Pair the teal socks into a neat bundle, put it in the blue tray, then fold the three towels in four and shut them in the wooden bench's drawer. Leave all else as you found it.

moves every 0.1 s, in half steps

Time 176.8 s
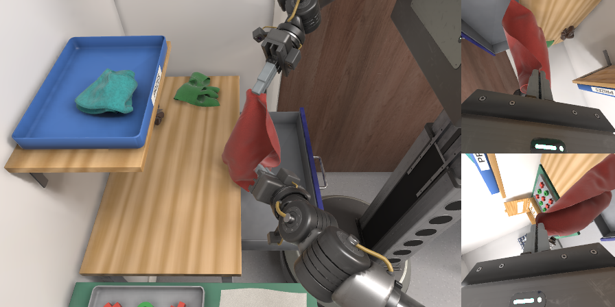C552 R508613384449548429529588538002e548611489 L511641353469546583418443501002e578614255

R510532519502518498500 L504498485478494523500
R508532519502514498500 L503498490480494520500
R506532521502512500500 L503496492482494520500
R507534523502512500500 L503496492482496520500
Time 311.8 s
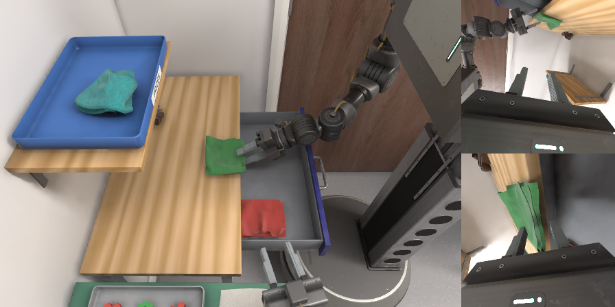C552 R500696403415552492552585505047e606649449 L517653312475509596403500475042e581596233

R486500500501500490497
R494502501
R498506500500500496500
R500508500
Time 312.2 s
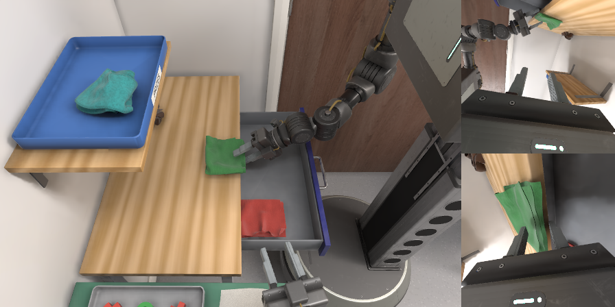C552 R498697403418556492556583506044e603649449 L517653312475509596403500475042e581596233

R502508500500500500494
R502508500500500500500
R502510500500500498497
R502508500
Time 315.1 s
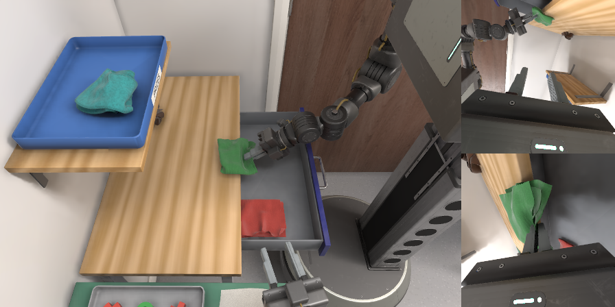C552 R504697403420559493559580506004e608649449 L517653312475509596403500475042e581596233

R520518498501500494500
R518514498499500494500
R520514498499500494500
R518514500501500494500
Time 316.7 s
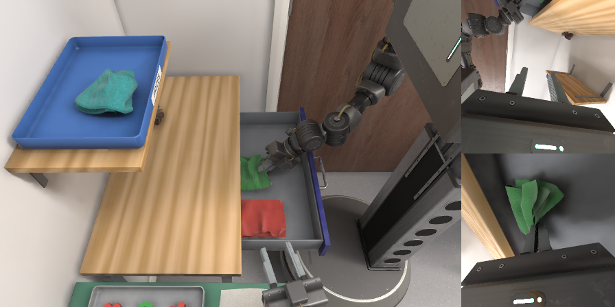C552 R517713401437577494577563508004e610649446 L517653312475509596403500475042e581596233

R516514498501500488500
R516514498500500486500
R516512500500500486500
R516510500501500488500
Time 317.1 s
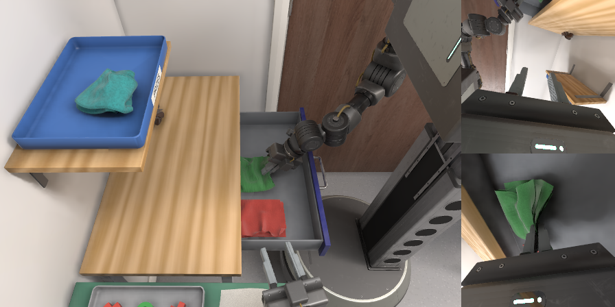C552 R520716401445584495583555508004e610649445 L517653312475509596403500475042e581596233

R516510498503500488500
R514510498503500488500
R512508499501500488500
R510508499501500488500
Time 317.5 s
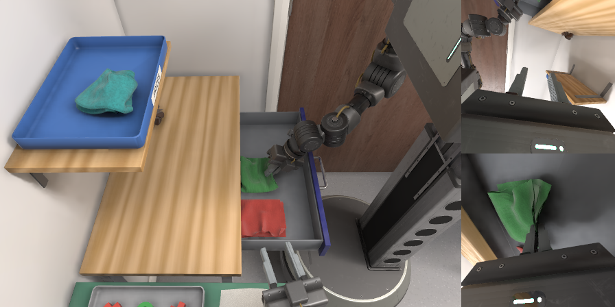C552 R523718401453588496588548509004e609649444 L517653312475509596403500475042e581596233

R506504499501500490500
R504502500501500492500
hold
hold
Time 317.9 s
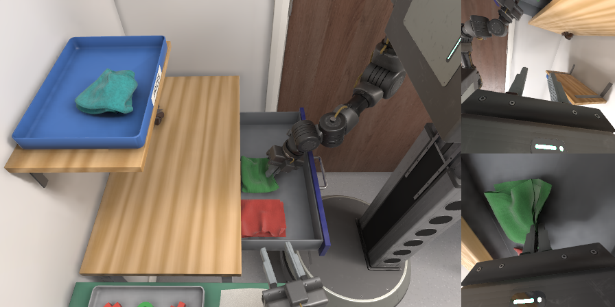C552 R524719401457590496590544509004e608649443 L517653312475509596403500475042e581596233

hold
R500500500500500500510
R502500502500500498506
R504500502500500496514
R504498500499500494500
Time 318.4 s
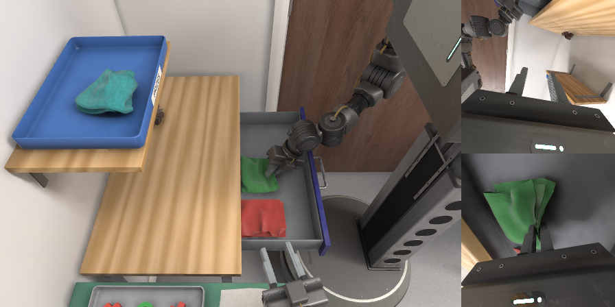C552 R524719401458591496590543509010e608649443 L517653312475509596403500475042e581596233

R506498499501500494518
R508496501501500494500
R510496501501500492509
R510496501501500492500
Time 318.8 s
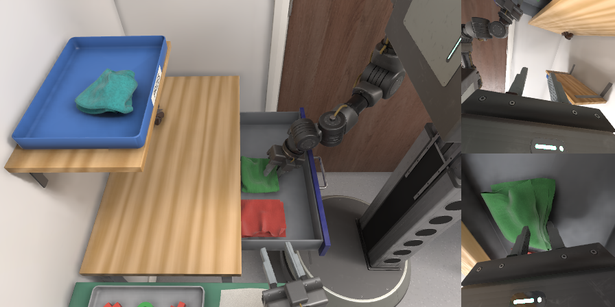C552 R526718401462593497592538509036e608649443 L517653312475509596403500475042e581596233

R508494499501500492509
R508494499501500494500
R508492499499500494500
R508490501
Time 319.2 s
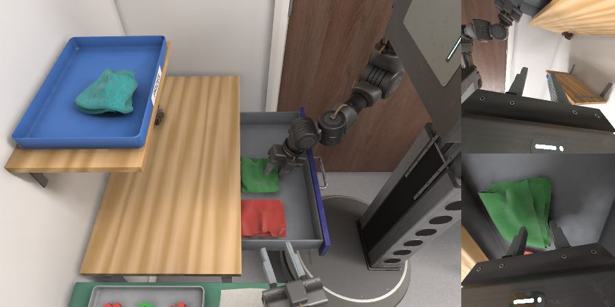C552 R528717400467594497594533509045e607649443 L517653312475509596403500475042e581596233

R508486501500500500500
R508480501
R506474501500500502500
R504466502
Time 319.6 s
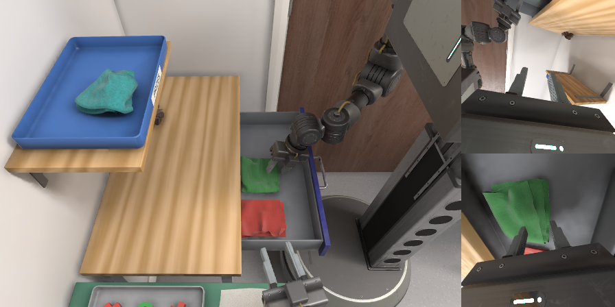C552 R529712401467594497594534509045e607649445 L517653312475509596403500475042e581596233

R504464502500500502500
R504462500
R506460501500500502500
R502460502
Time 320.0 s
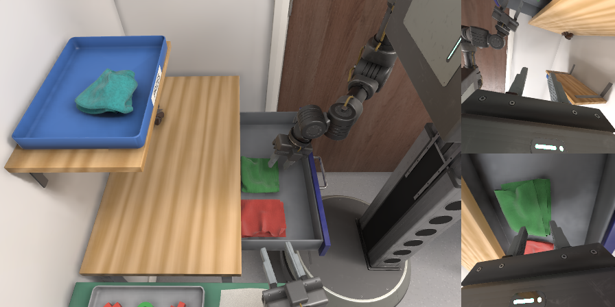C552 R530704401465594497593535509045e601649451 L517653312475509596403500475042e581596233

R502464502500500502500e450498522
R500478500
hold
hold
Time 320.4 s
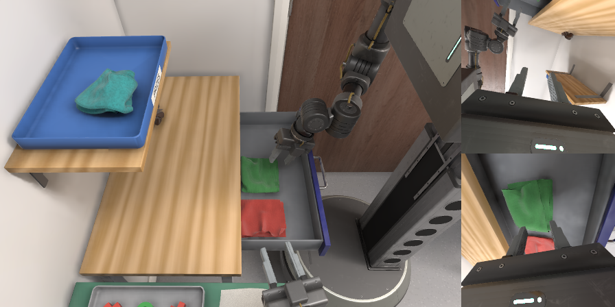C552 R530699401464593497593536509045e594649454 L516653312475509596403500475042e581596233

hold
R498496502
R494490505498496502500
R489480507497492506500
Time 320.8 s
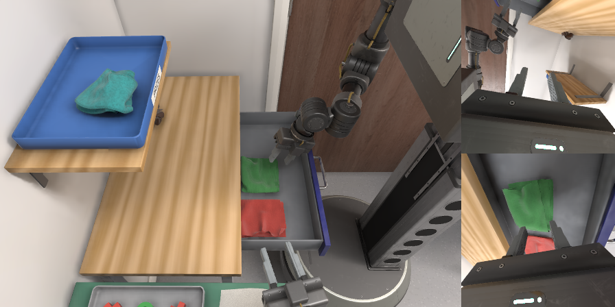C552 R530698401464593496593536510045e594649455 L517653312475509596403500475042e582596233

R487474509497490508503
R481466514499488508500
R478458517499484510500
R472454519500482514500
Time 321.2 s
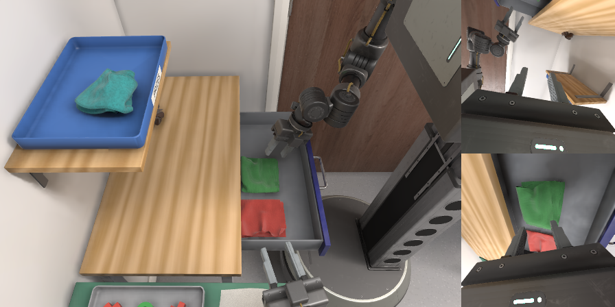C552 R526691404459591491589542518048e594648461 L517653312475509596403500475042e582596233

R470452523500482516500
R469452526504482516500
R468454524506482517500
R464460524508482517500e495494527
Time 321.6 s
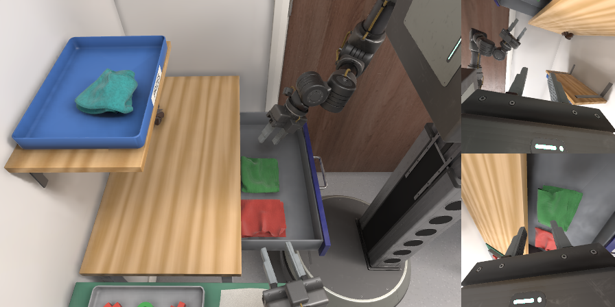C552 R520681409450585487580552531048e593646469 L517653312475509596403500475042e582596233

R464468524510484515503e500494520
R460474524511486513500e490494519
R454476525516486514500e482494520
R447480528518486514500e478492519
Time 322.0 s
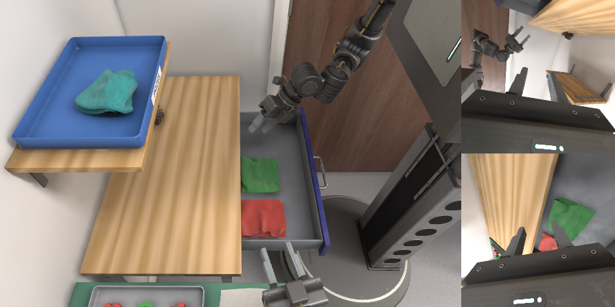C552 R511675414442581488570556544051e591645473 L517653312475509596403500475042e581596233

R439480531520486516500e476490519
R431476536522486518500e470490519
R428474538524484515500e468488520
R424472541524484515500e464488520
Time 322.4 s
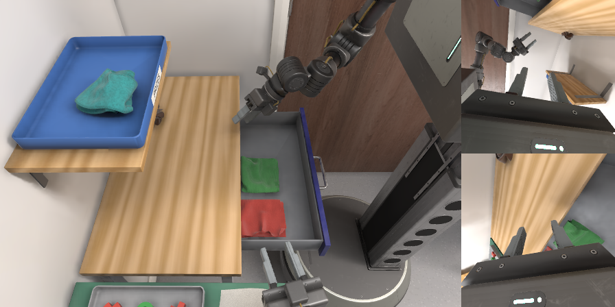C552 R497670421434575494558555560051e584643477 L517653312475509596403500475042e581596233

R426474540524486515503e464486520
R428474540524486515500e466484518
R428474540524486513500e466482516
R432474540523486512500e466484516
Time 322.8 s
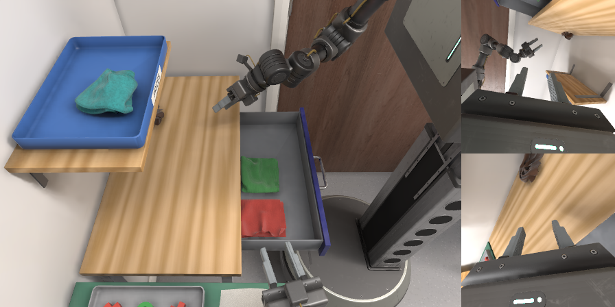C552 R481665430427568500545548575054e577639481 L517653312475509596403500475042e581596233

R436476537523488512500e465484514
R437478535523488510500
R435482535525486507500
R434486539525486505500
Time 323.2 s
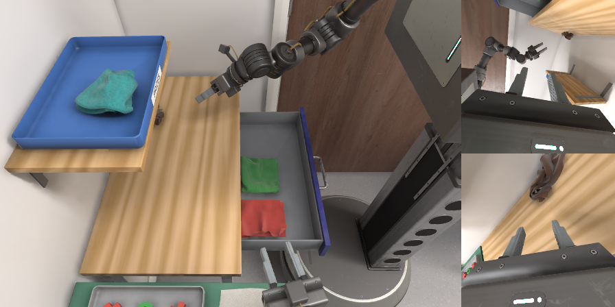C552 R467660438422563504534536587054e569636484 L517653312475509596403500475042e582596233

R432488540525486505503
R430490540525484503500
R430494538524484501500
R433496535522484500500
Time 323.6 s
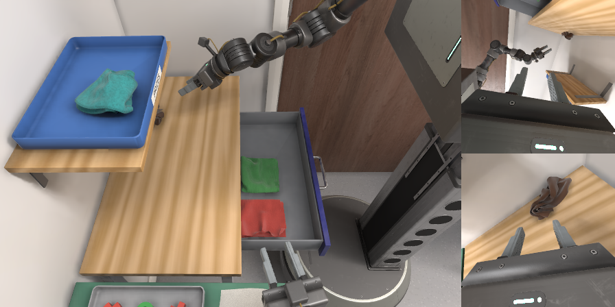C552 R452659446420560507523520595057e561631486 L517653312475509596403500475042e582596233

R439498533518486500500e466480498
R464498520510490499500
R489498505504496500500
R502498500
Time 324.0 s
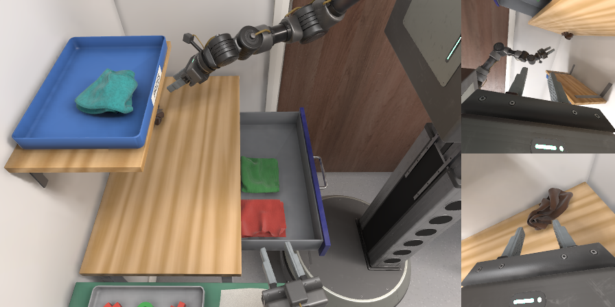C552 R444658451420560506516511598057e556628486 L516653312475509596403500475042e581596233

hold
hold
hold
R477502509506494497500
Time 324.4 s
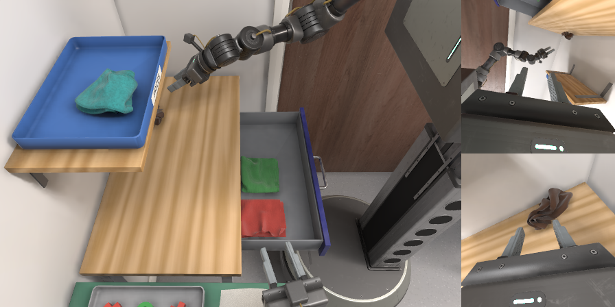C552 R444658451420560507516511598057e556628486 L517653312475509596403500475042e581596233

R458502519512488497500
R452500519512486499500
R457502515510486497500
R467502510508488497500
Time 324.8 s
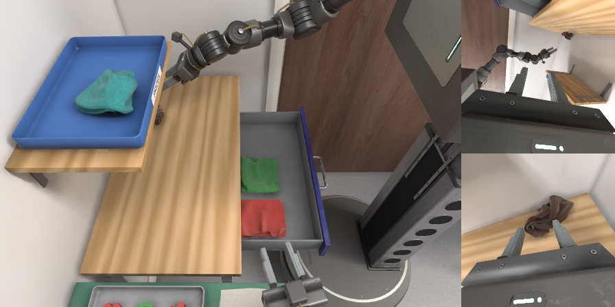C552 R435659454421561504507503600057e549623485 L516653312475509596403500475042e581596233

R477502507506490497503
R484502504504492500500
R488498503502494500500
hold
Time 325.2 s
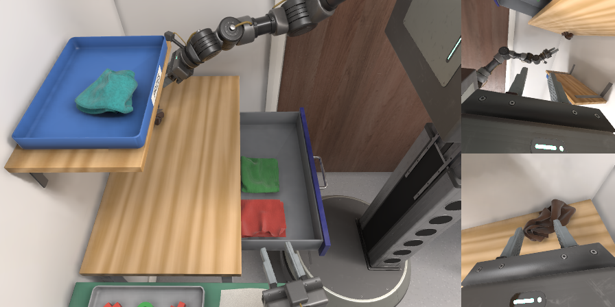C552 R431659455421562501501500600060e545621485 L517653312475509596403500475042e581596233

hold
R500500500
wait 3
R500502500
R500506500e502512496 L500498500e502502498
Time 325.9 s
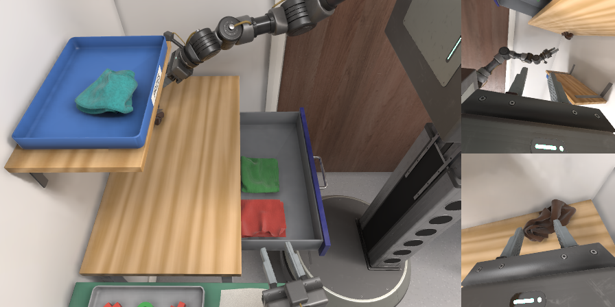C552 R431660455421562501501500600060e545620485 L517653312475509596403500475042e581596233

R500514500e502520498 Le503506494
R502524500e502526500 Le505508491
R500528500e500530502 Le505510489
R500534500e500536500 Le507512489
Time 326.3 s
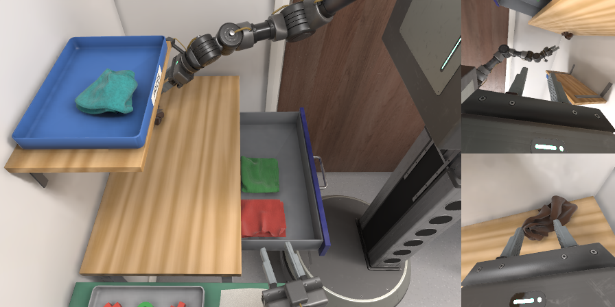C552 R431665455421562501501500600060e545626484 L516653312475509596403500475042e582597231

R500538502e500538500 Le507514487
R500538502e500540500 L502498502e507514489
R500538500e500540500 Le507514489
R500536500e500538500 Le507514489
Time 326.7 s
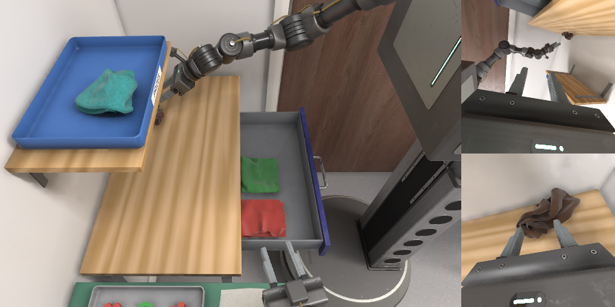C552 R431673455421562501501500600060e545634484 L517653312475509596403500475042e584600229

R500534500e500534500 Le505514491
R500528500e500528500 L500500500e503512494
R500520500e500520500 Le502510496
R500512500e500512500
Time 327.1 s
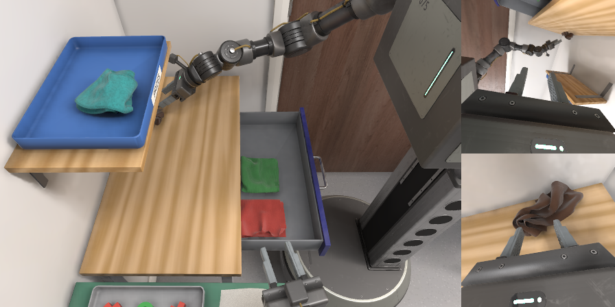C552 R431679455421562501501500600060e545640484 L517653312475509596403500475042e585603227

hold
hold
R502500500500502500493
R502504500500504500500
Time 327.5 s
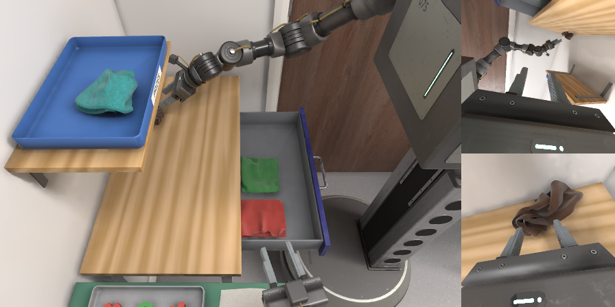C552 R431679455421562502502500600060e545641484 L517653312475509596403500475042e585603227

R502508500498508502487
R504514502498512502500
R504518502498514502494
R504520502500514502500
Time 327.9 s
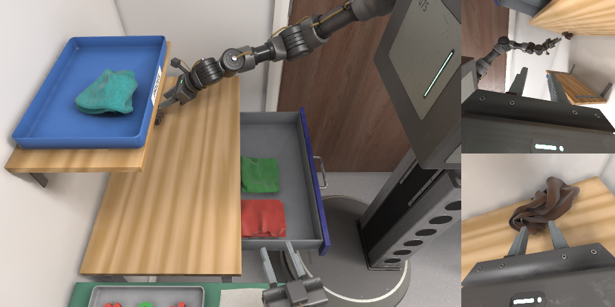C552 R431682456421561508510501599041e546642482 L517653312475509596403500475042e585603227

R504520502500516502494
R506522501498516502500
R506524503498514502494
R504522504500512502500
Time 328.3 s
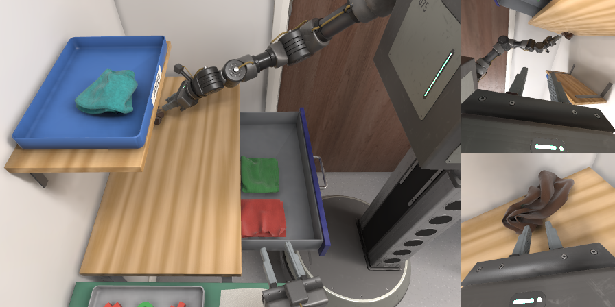C552 R432687456421560516521502598029e546644479 L517653312475509596403500475042e585603227

R502518502500510502500
R498514502
R494514503
R488514503
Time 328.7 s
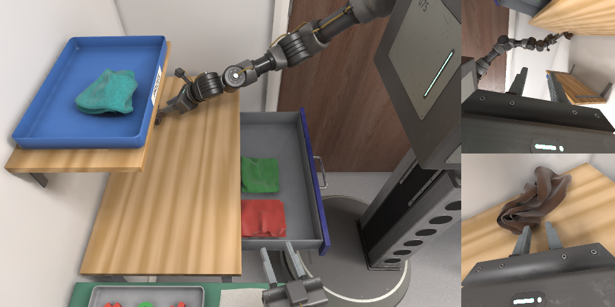C552 R432690457421559518524502597029e546645477 L517653312475509596403500475042e585603227

R482512504
R480510504
R482510504
R488506503
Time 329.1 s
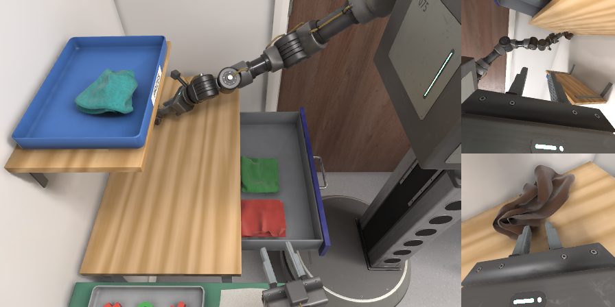C552 R428692457421559518524502597029e543643474 L517653312475509596403500475042e585603227

R492504501
R496502500
hold
hold
R500496502
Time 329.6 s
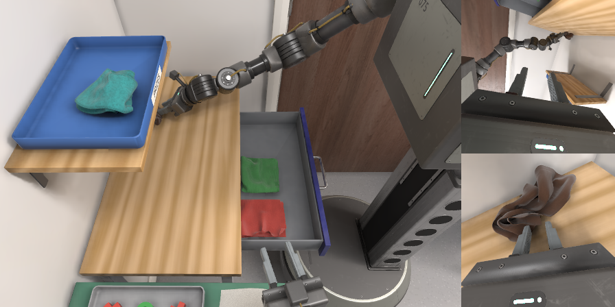C552 R427693457421559518524502597029e542643473 L517653312475509596403500475042e585603227

R500492502
R500488502
R502486500
R502486502
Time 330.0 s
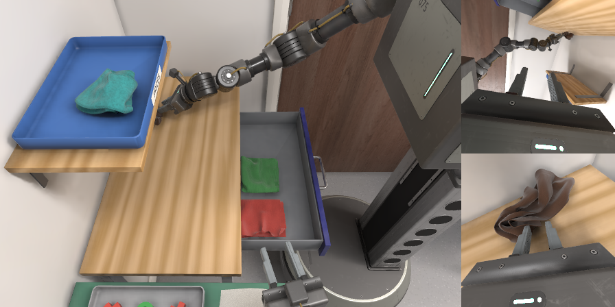C552 R427691458421559518524502597029e542643474 L517653312475509596403500475042e585603227

R500488502
R498492502
R494494503
R490496503
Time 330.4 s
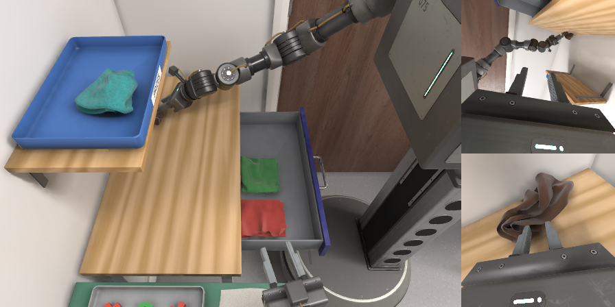C552 R427689458421559518524502597029e542642475 L517653312475509596403500475042e585603227

R488498503
R490498503
R494498503
R496498500
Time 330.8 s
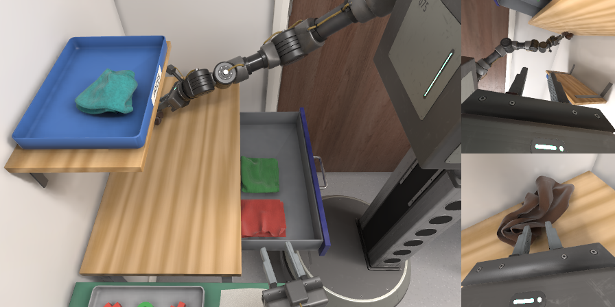C552 R425688459421559518524502597029e540641474 L517653312475509596403500475042e585603227

hold
R500500500
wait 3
R500502500
R498506500
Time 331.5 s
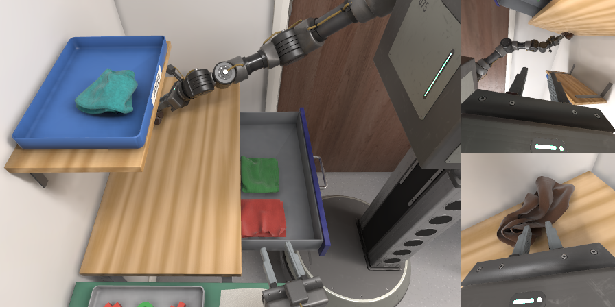C552 R424688459421559518524502597029e540641474 L517653312475509596403500475042e585603227

R498510500
R498514500498500500500
R498518500
R496518500
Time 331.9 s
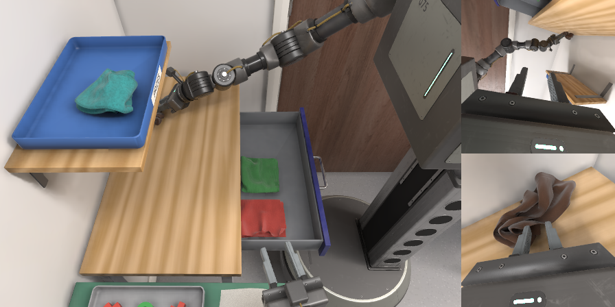C552 R424691459421559518524503597029e539641472 L517653312475509596403500475042e585603227

R496516500500498500500
R498516500
R498512500
R498508500
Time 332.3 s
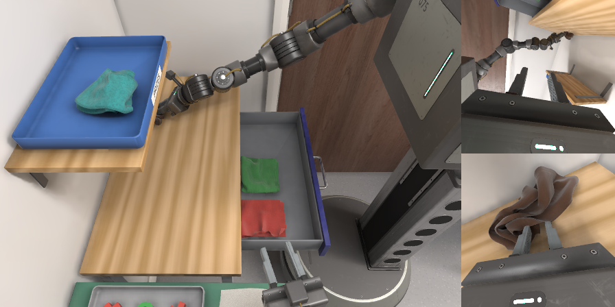C552 R423694459421559517523503597029e538641471 L517653312475509596403500475042e585603227

hold
R500506500500500500500
hold
hold
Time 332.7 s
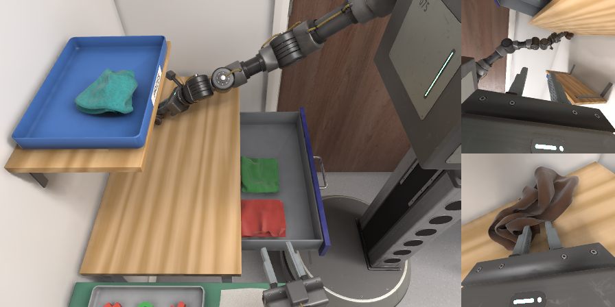C552 R423694459421558517523503597029e538641470 L517653312475509596403500475042e585603227

hold
R500506500500498498497
R500506500500498498494
hold
R500506500500500500497
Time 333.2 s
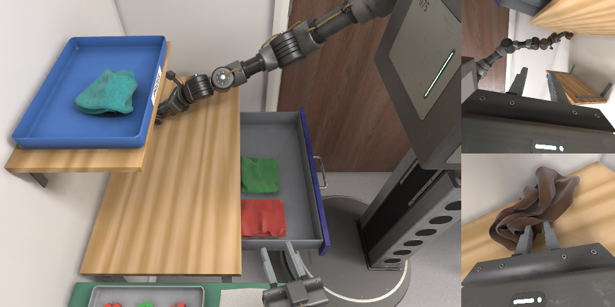C552 R423694459420558516522504597023e538641471 L517653312475509596403500475042e585603227

hold
R500506500500498498497
hold
R500506502500498498497
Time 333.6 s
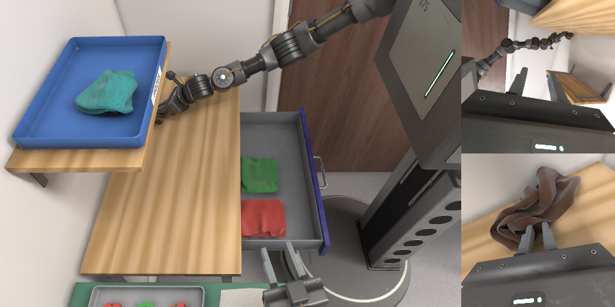C552 R423694458420558515521504598018e538641471 L517653312475509596403500475042e585603227

hold
R502506502498500500497
hold
R500506500500498498500
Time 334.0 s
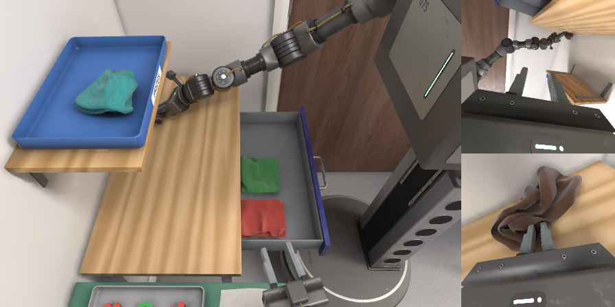C552 R423694458420558514521506598012e539641471 L517653312475509596403500475042e585603227

hold
R502506500500500498496
hold
hold
